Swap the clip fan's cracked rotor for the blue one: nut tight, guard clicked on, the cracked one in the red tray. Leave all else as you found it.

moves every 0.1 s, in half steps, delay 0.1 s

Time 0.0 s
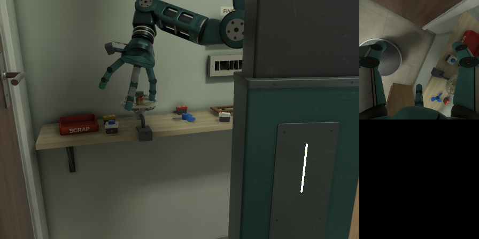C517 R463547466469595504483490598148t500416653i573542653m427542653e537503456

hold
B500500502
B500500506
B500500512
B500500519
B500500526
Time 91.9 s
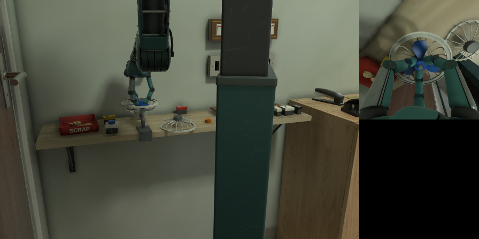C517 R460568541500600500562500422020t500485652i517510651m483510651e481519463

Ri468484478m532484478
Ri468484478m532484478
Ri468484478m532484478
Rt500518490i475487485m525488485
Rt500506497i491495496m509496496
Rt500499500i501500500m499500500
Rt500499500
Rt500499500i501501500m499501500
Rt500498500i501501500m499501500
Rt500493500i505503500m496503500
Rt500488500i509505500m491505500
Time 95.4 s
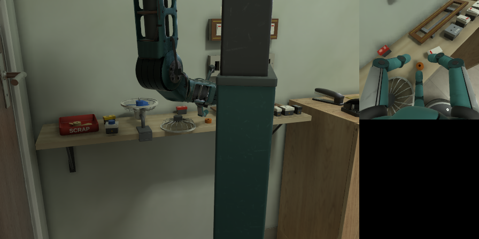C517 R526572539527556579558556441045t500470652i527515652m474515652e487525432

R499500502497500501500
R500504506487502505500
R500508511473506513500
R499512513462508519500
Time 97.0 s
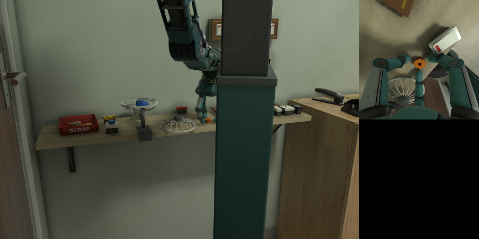C517 R526588546500600500528500404045t500470652i527515652m474515652e505513471

hold
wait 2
Rt500504500i497498500m504498500
hold
Rt500504500i497498500
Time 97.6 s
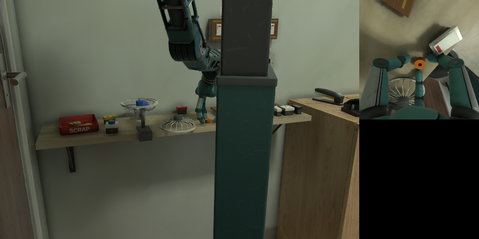C517 R526588546500600500528500404043t500471652i526515652m474515652e505513471

Rt500504500i497498500m504498500
Rt500504500i497498500m504498500
Rt500504500i497498500m504498500
Rt500504500i497498500m504498500
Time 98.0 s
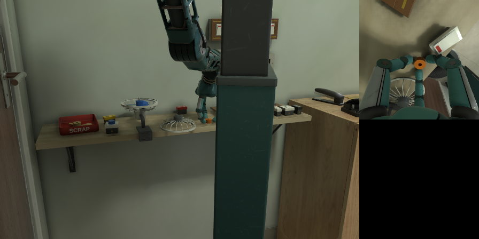C517 R526588546500600500528500404033t500476652i522513652m479512652e505513471

Rt500504500i497498500m504498500
Rt500504500i497498500m504498500
Rt500504500i497498500m504498500
Rt500501500i499500500m501499500
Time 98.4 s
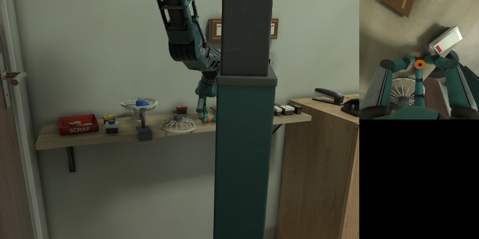C517 R526588546500600500528500404024t500481652i519511652m483510653e505513471

Rt500506497i492495496m508495495
Rt500511494i484491492m516491491
Rt500515492i480489488m520489488
Ri481489489
hold
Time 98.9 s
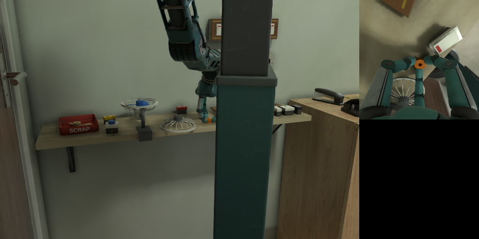C517 R526588546500600500528500404020t500483651i518510652m485509652e505513471

Rm518490489
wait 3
R500496500
R500484500e500484500
R501466498e500466500
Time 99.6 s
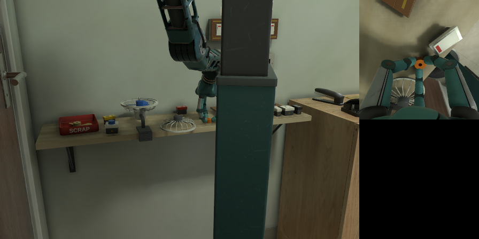C517 R526588546500600500528500404020t500483651i518510652m485509651e505513471

R500452500e500454500
R501446498e499456497
R498446499e498458499
R500452500e500458500
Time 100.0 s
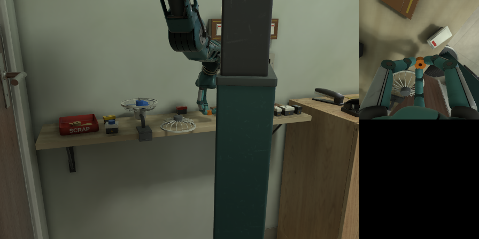C517 R526580546500600500528500404020t500483651i518510652m485509651e504505470

R500458500e499458502
R500464500e501456503
R500476500e502460505
hold
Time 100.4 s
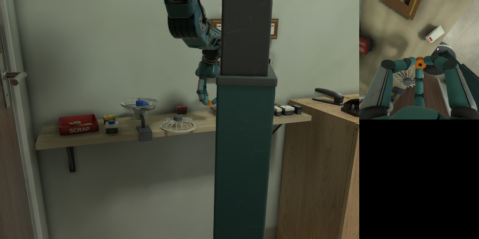C517 R526569546500600500528500404020t500483651i518510652m485509651e504496470

hold
hold
hold
Rt500513494i481489489m518491490
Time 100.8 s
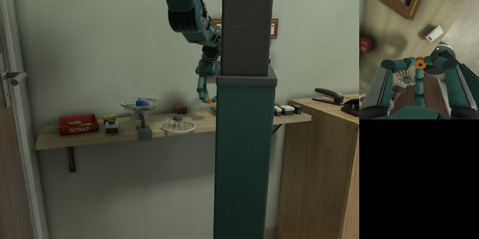C517 R526568546500600500528500404020t500483651i518510652m485509651e505493471

R492496499500494500500
R473492498500480500500
R450486495500460500500m518491490
R429478495498440499500m518491490
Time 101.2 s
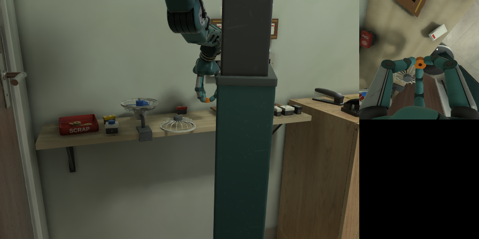C517 R522567546500600500537500407020t500483651i518510652m485509651e504494470

R416472494498428499500m518491490
R408470493499424502500m518491490
R409474491499424502500m518491490
R408476493499424502500m518491490
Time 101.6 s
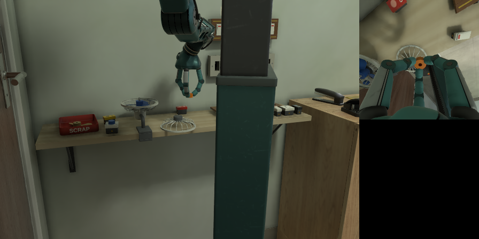C517 R507562544501600500574500433020t500483651i518510652m485509651e499495470

R407480494499424502500m518491490
R406486492499424502500m518491490
R406492492497424501500m518491490
R405496494498424499500m518491490
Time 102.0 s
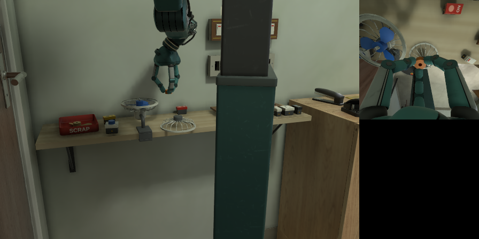C517 R485558542500600500599500489020t500483651i518510652m485509651e494493475

R405498494500424500500m518491490
R408498493499428502500m518492490
R423502492499438502500m518492490
R448508496499458502500m518492490
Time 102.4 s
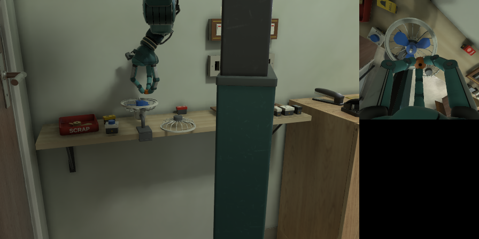C517 R466557541500600500591499542020t500483651i518510652m485509651e485488482

R473512498500478500500m518492490
R490506498500492500500m518492490
R498502499m518492490
Rm518492490
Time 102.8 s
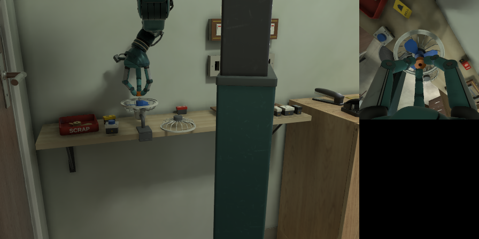C517 R460559540500600500583500555020t500483651i518510652m485509651e481485486

Rm518492490
Rm518492490
Rm518492490
Rm518492490
Rm518492490
R501502498m518492490
R502508494m518492490
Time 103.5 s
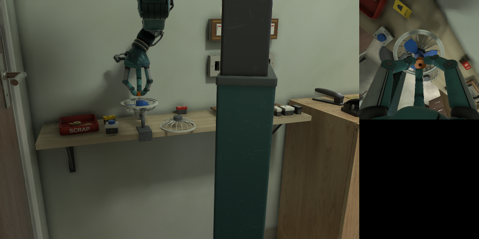C517 R460559541500600500584500555020t500483651i518510652m485509651e481485487

R502512494m518492490
R502514496i480488488m518492490
R500512500m518492490
R500512500i481488488m518492490
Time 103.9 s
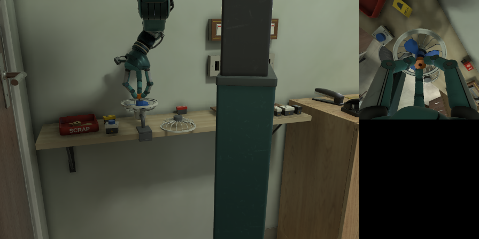C517 R460561540500600500584500555020t500483651i518510651m485509651e481485486

R500508500m518492490
R500504500m518492490
Ri481489489m519492490
Rm519492490
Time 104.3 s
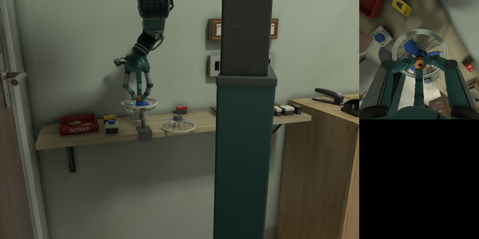C517 R460563540500600500584500555020t500483651i517510651m485509651e481484487

Rm518492490
Rm518493490
Rm519493490
Rm519493490
Rm519493490
R500502500500510500500t501519490i474484483m526488484
R500502500500534500500t501522487i470482479m529486480
R500502500500562500500i470482478m530486479
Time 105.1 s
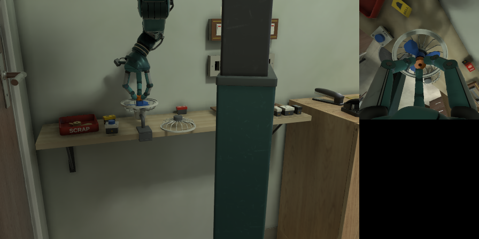C517 R460563540500600500585500553020t500483651i517510651m485509651e481485487

R500502500500586500500t501522487i470482478m529486480
R499502502500598500500t501522487m529486480
R499502502500604500500t501522487m529486480
R497502501500604500500t501522487m529486480
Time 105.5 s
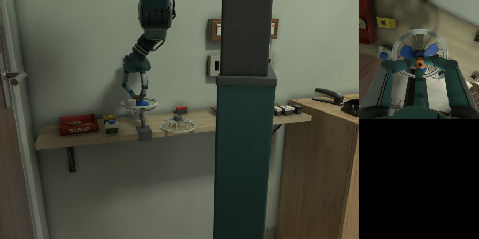C517 R460563540501600500600499501019t500484651i517510651m485508651e483493476

R497502501502604501500m529486480
R497502501502598501500m529486480
R498502499502582501500m529486480
R498502499502556501500m529486480
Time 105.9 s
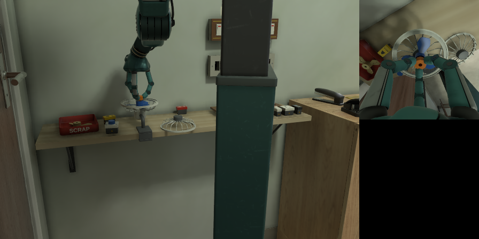C517 R460563540500600499575499434019t500484651i517510651m486508651e482499464

R498502499500528500500m529487480
Rt501522488m529487480
Rt501522488m529487480
Rt501521488m530487480
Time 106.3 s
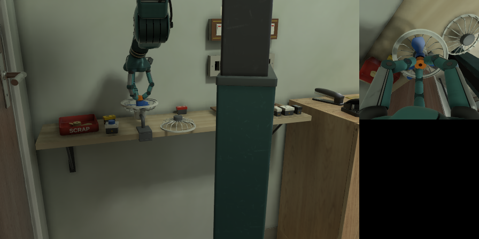C517 R460563540500600500555500416019t500484651i517510651m486508651e481500461

Rt501522488m530487480
Rm530487480
Rt501522488m529487480
Rm530487480
Rt500512494i482489490m518492491
Rt500501499i498499499m502499499
Rt500499500i501500500m499500500
R498502499t500499500i501500500m499501500
Rt500499500i501500500m499501500
Rt500498500i501501500m498501500
Rt500493500i504502500m495503500
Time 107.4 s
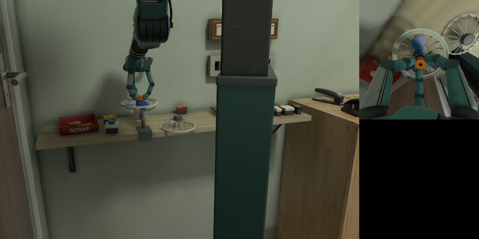C517 R460563540500600500555500417024t500482651i520512652m484509652e481500461

Ri505503500m495503500
Rt500495501m495503501
Ri501500501
R502498501500488500500t500499501i498499501
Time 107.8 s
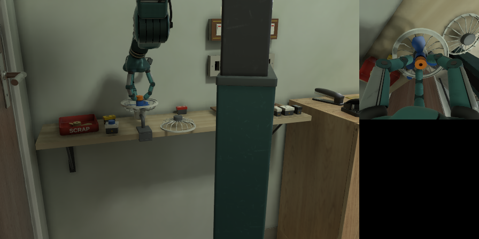C517 R459563540500600500555499417035t500475652i525514652m479512652e481500461

R504498502499460497500
R506498502496430494500
R502500501497404492500
R499500502497388490500
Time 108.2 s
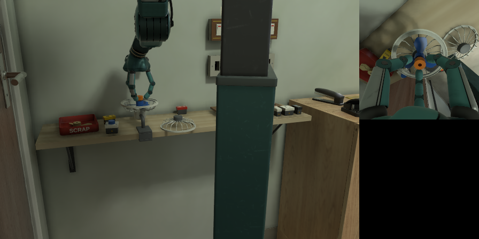C517 R460563540503600499575497434036t500474653i523513653m478513652e481498465

R500502500500382489500
R498500499502382490500
R498500499503380493500
R500500500502382494500
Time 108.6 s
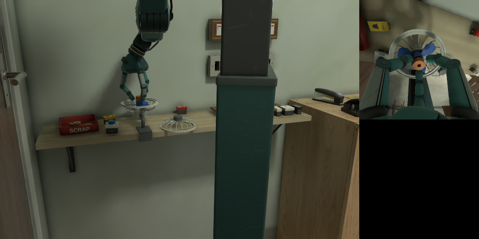C517 R460564540510599504599490511036t500474653i523513653m478513652e481493475

R503500499501382498500
R503500499500382500500
R500500500499382502500
R500500500498382499500
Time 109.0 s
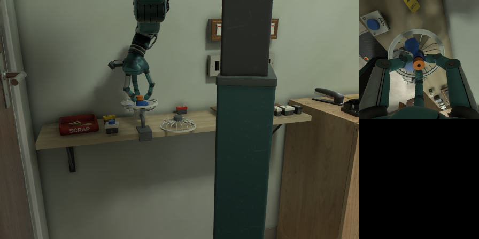C517 R461564540504599513556487582036t500474653i523513653m478513652e478486485

R500498500498382499500
R500498500500382500500
R499498502500382500500
R499500502500382500500
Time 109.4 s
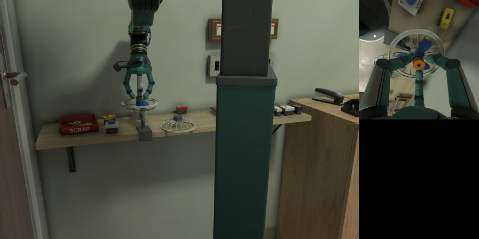C517 R461564541493599511474488596036t500474653i523513653m478513653e473479491

R499500502500382500500
R500500500500382500500
R500500500501382498500
R500500500501382498500
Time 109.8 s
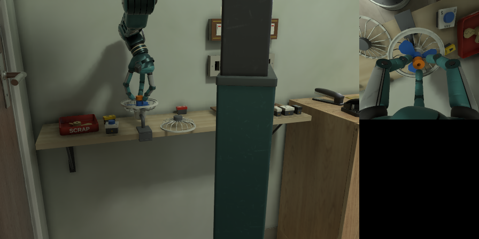C517 R460564541487599502411487543036t500474653i523513653m478513653e470482488

R500500500500382500500
R498500499500382500500
R498500499500382500500
R498500499501390498500
